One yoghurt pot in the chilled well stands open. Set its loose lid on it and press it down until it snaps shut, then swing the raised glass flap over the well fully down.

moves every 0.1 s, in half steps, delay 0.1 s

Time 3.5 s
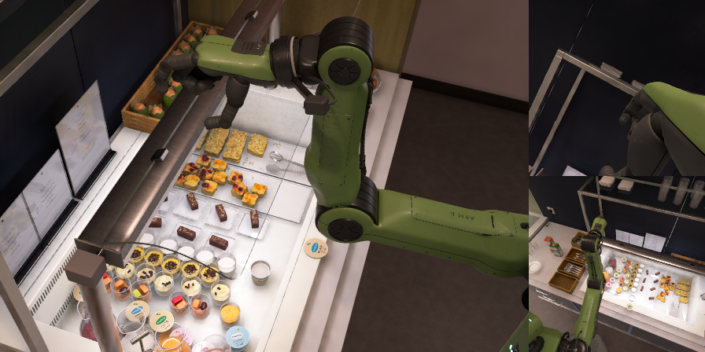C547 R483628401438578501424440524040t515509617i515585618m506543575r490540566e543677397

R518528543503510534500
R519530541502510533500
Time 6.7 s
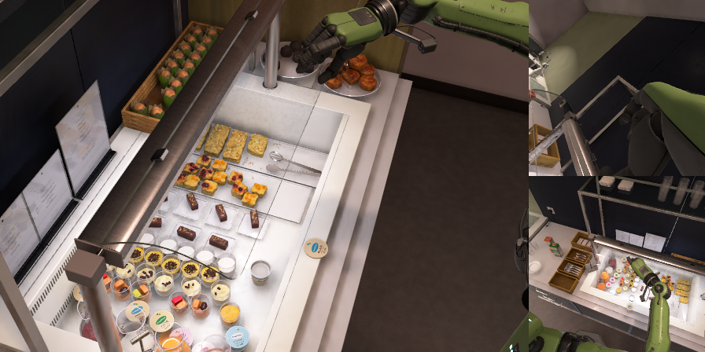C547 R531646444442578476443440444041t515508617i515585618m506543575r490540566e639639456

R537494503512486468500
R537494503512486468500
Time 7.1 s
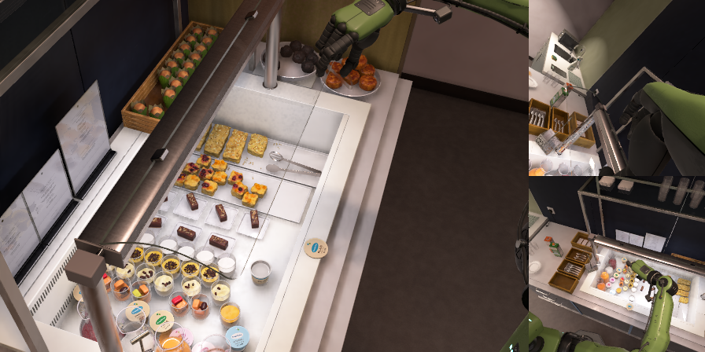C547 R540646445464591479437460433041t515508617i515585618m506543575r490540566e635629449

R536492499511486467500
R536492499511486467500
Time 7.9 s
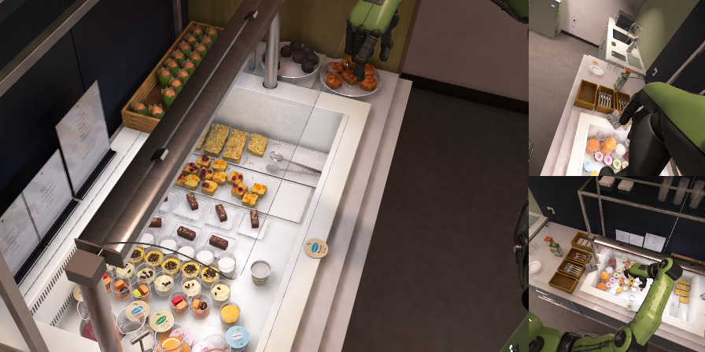C547 R555642446509599490442497419041t515508617i515585618m506543575r490540566e621618439

R509498498501496489500
hold
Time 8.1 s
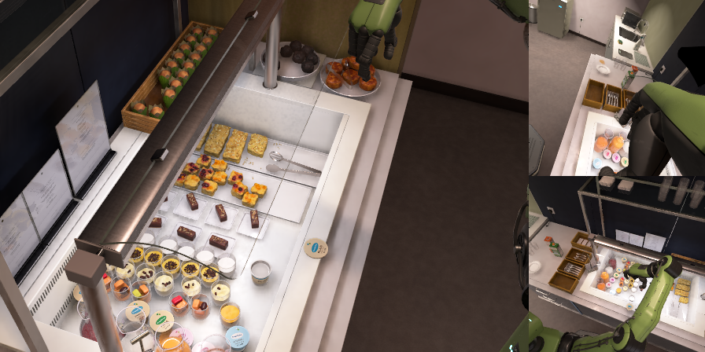C547 R556642445514599490443500418041t515508617i515585618m506543575r490540566e619617438

R502500499
hold
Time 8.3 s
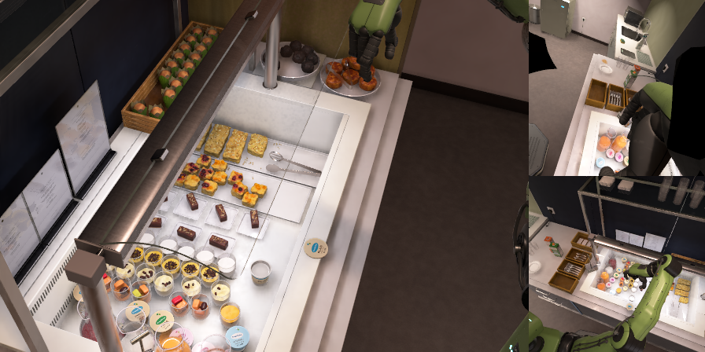C547 R556642445514599490443500418041t515508617i515585618m506543575r490540566e619617438

hold
R500504500
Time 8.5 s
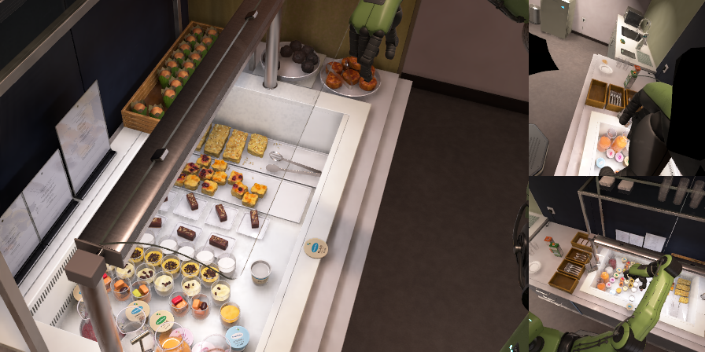C547 R556642445514599490443500418041t515508617i515585618m506543575r490540566e619617438

R499518498e500518500
R500534500e499534498
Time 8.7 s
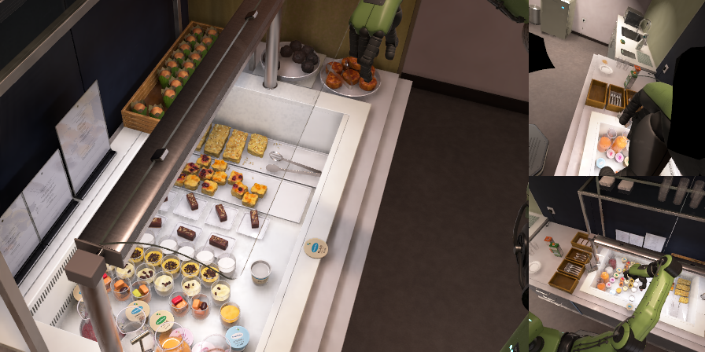C547 R556643445514598490443500418041t515508617i515585618m506543575r490540566e619618438

R500548500e501546502
R501554502e501548504
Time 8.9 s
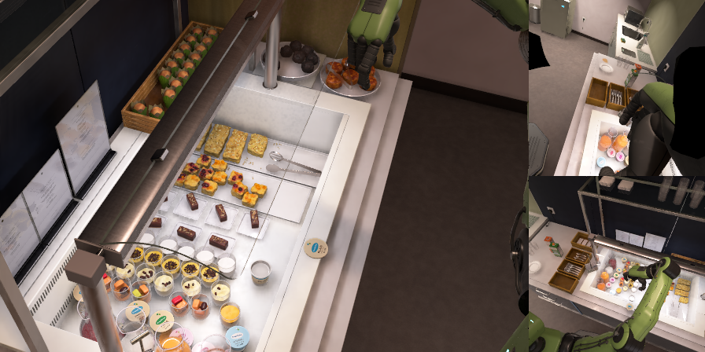C547 R556649445514598490443500418041t515508617i515585618m506543575r490540566e619623438

R501552502e501548504
R502548499e501546502
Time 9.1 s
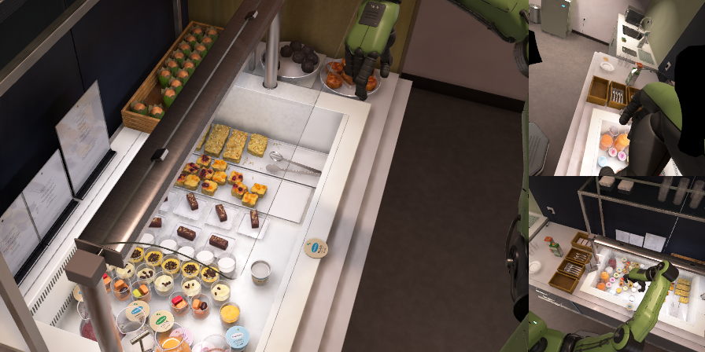C547 R556654445514598489444499417041t515508617i515585618m506543575r490540566e619629439

R502544499e500544500
R502534499e499540496
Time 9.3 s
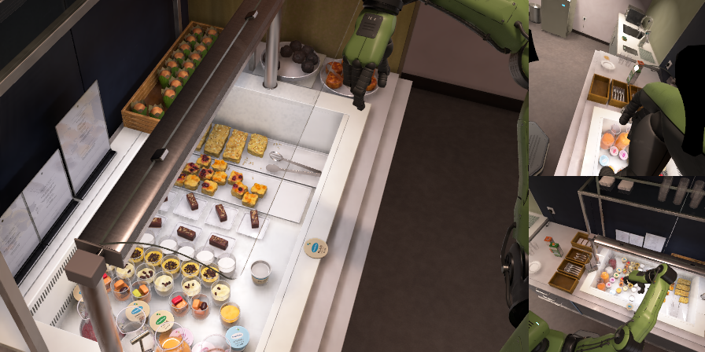C547 R556659445514598489443499418041t515508617i515585618m506543575r490540566e619634439

R502518499e499524496
hold
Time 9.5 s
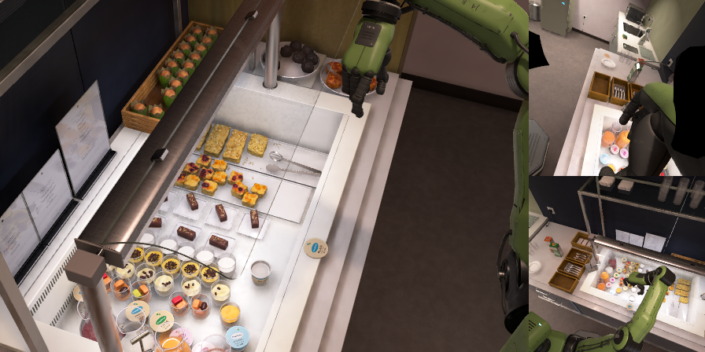C547 R556662445514598490443500418041t515508617i515585618m506543575r490540566e619637438

hold
hold
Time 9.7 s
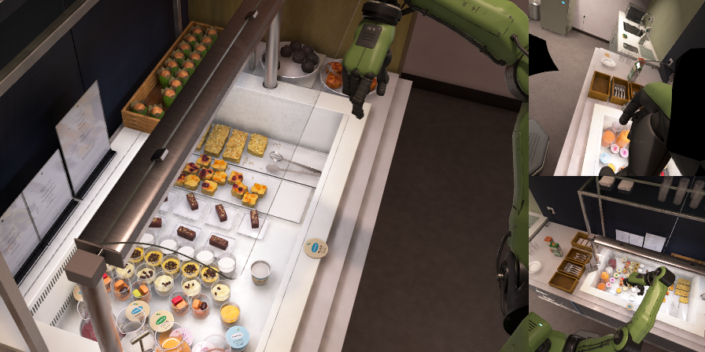C547 R556661445514599490443500418041t515508617i515585618m506543575r490540566e619637438

hold
hold
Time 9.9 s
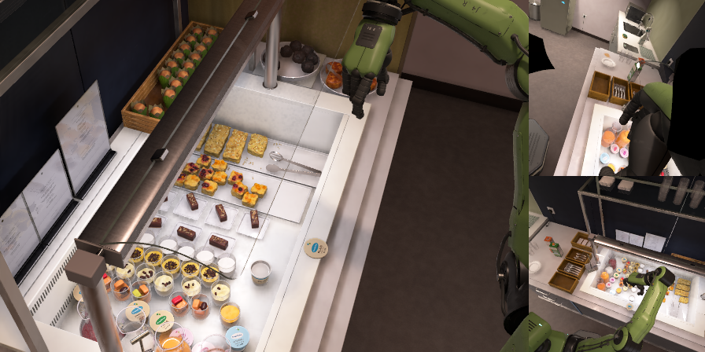C547 R556662445514599490443500418041t515508617i515585618m506543575r490540566e619637438

R500502500
R500508500e500508500
R500514500e499516498
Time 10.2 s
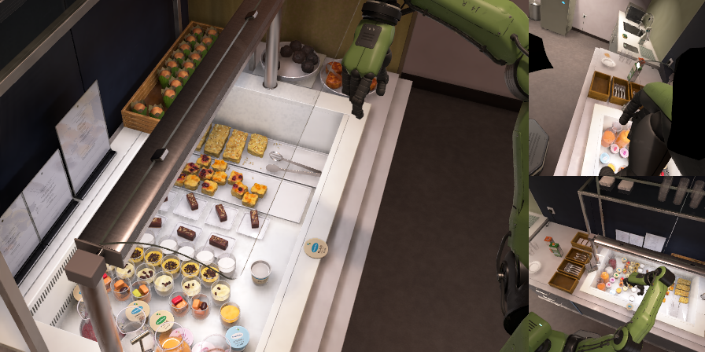C547 R556662445514598490443500418041t515508617i515585618m506543575r490540566e619637438

R500520500e499522498
R500526500e500528500
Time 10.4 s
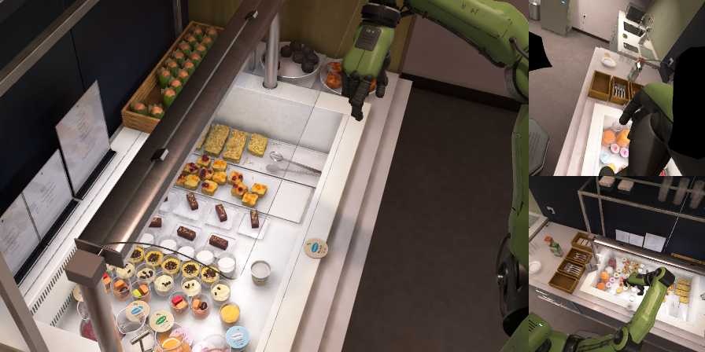C547 R556664445514599490443500418041t515508617i515585618m506543575r490540566e619639438

R500534500e500534500
R500540500e500540500
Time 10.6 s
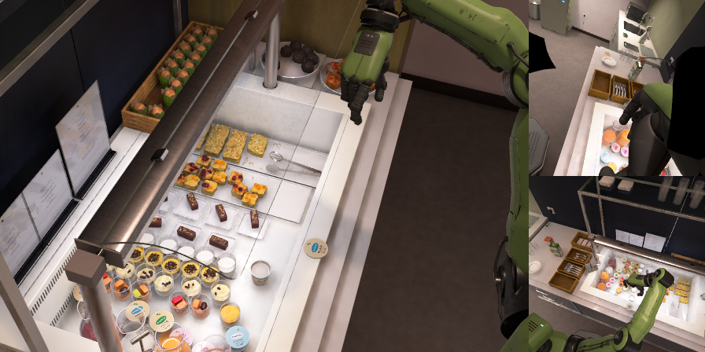C547 R556667445514599490443500418041t515508617i515585618m506543575r490540566e619643438

R500546500e501544502
R502550499e501546502
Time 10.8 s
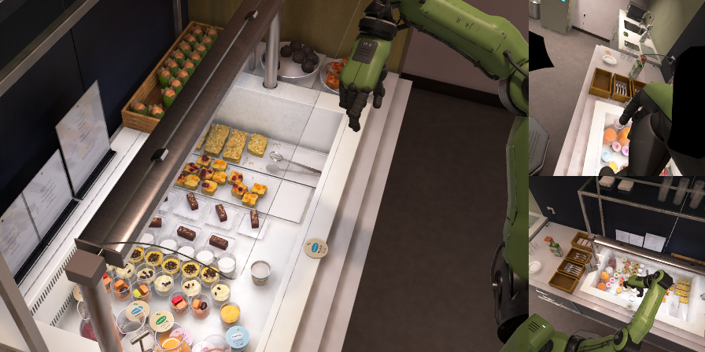C547 R556672445514599490443500418041t515508617i515585618m506543575r490540566e619648438

R502552499e501548504
R502552499e500546503
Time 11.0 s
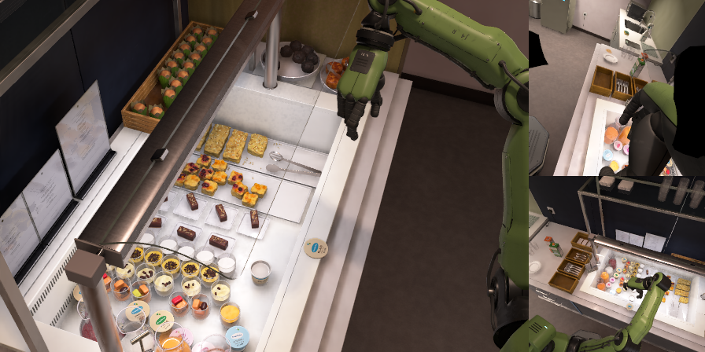C547 R556677445514598490443500418041t515508617i515585618m506543575r490540566e619653439

R500550500e500546503
R501548502e500546500
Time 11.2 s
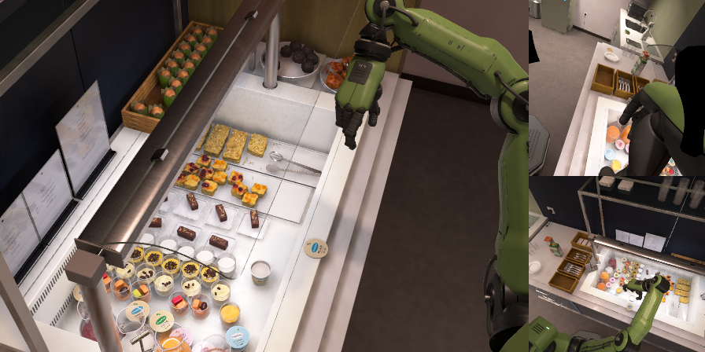C547 R556683445514598489444499417041t515508617i515585618m506543575r490540566e619658439

R503544500e500544500
R502544499e500544500
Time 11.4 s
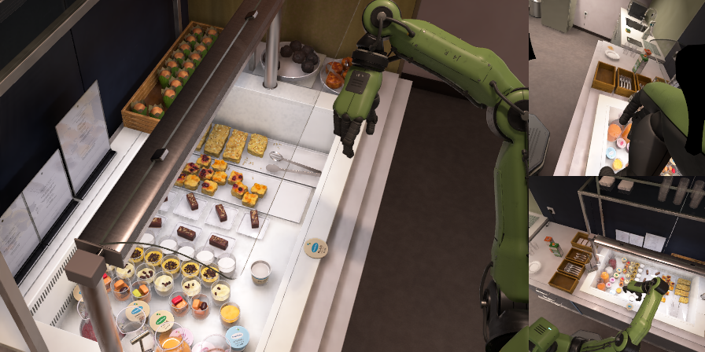C547 R556688445514598489444499417041t515508617i515585618m506543575r490540566e619663439

R502546499e500544500
R502548499e500546500
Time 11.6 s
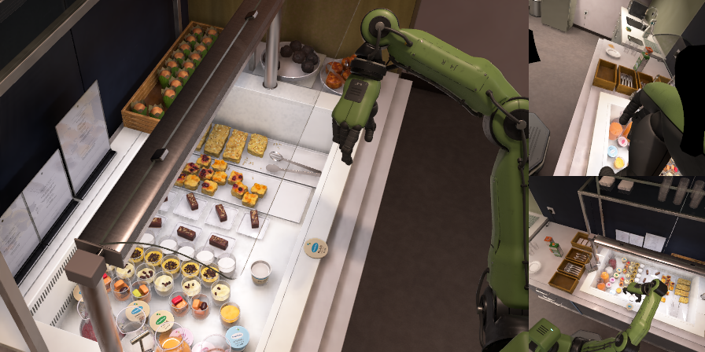C547 R556693445514598489443499418041t515508617i515585618m506543575r490540566e619668439

R501548502e501546502
R501548502e500546500
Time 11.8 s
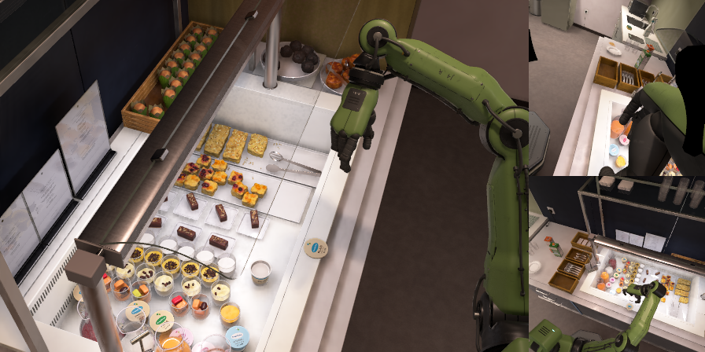C547 R556698445514598489444499417041t515508617i515585618m506543575r490540566e619673439

R502548499e500544500
R502544499e500544500
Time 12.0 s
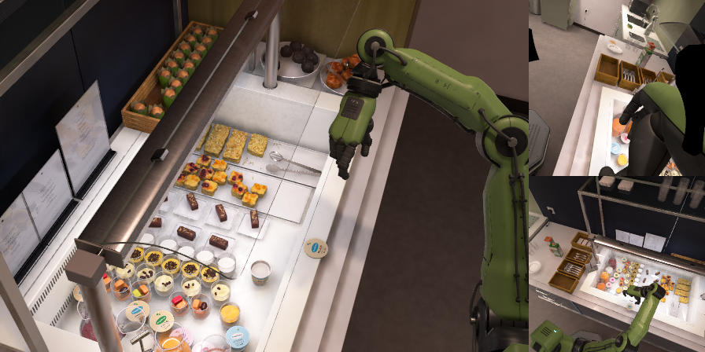C547 R556703445514598489444499417041t515508617i515585618m506543575r490540566e619678439

R503544500e500544500
R503546500e500544500
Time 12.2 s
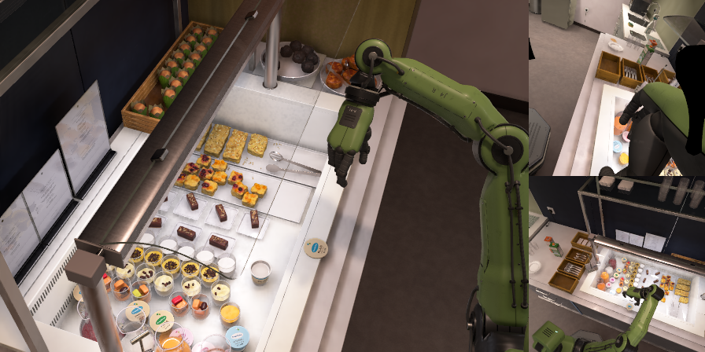C547 R556708445514598489443499418041t515508617i515585618m506543575r490540566e619683439

R502548499e501546502
R500548500e500546500
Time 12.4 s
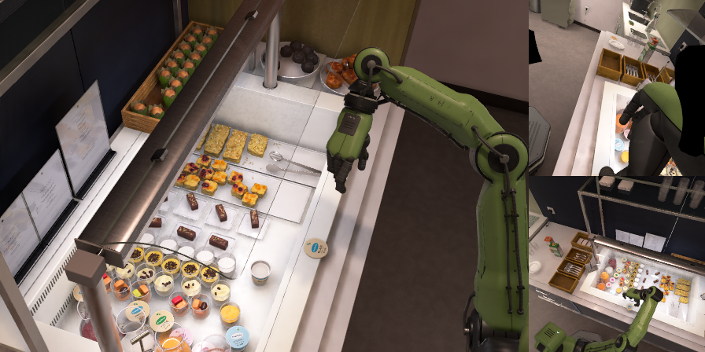C547 R556713445514598489444499417041t515508617i515585618m506543575r490540566e619688439

R500546500e500544500
R502546499e500544500
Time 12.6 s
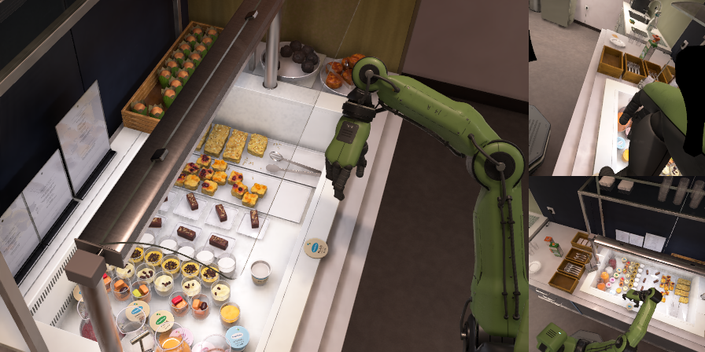C547 R556718445514598489443499418041t515508617i515585618m506543575r490540566e619693439

R502546499e500544500
R503546500e500544500
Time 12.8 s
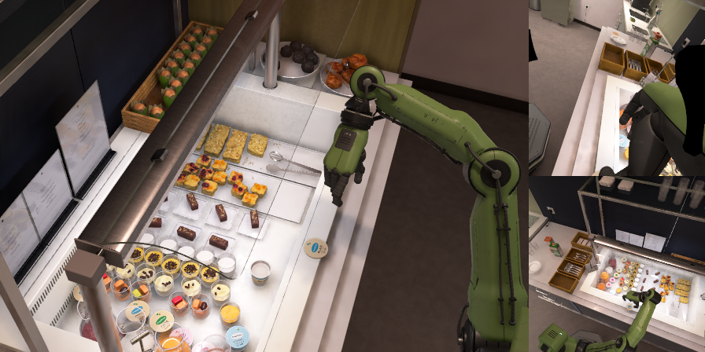C547 R556723445514598489444499417041t515508617i515585618m506543575r490540566e619698439

R501546502e500544500
R500548500e500546503
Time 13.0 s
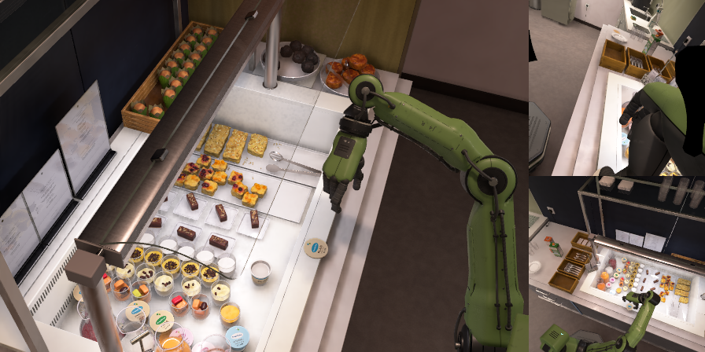C547 R556727445514598489444499417041t515508617i515585618m506543575r490540566e619703439

R502548499e500544500
R502548499e501544502
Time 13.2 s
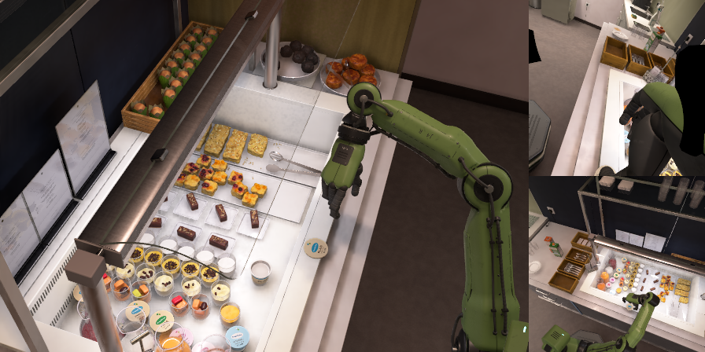C547 R556733445514598489443499417041t515508617i515585618m506543575r490540566e619708439

R503544500e500544500
R501546502e500544500
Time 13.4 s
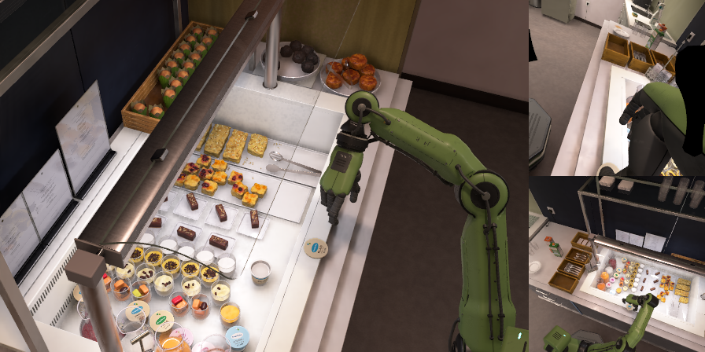C547 R556738445514598489444499417041t515508617i515585618m506543575r490540566e619713439

R500546500e500544500
R502548499e500544500
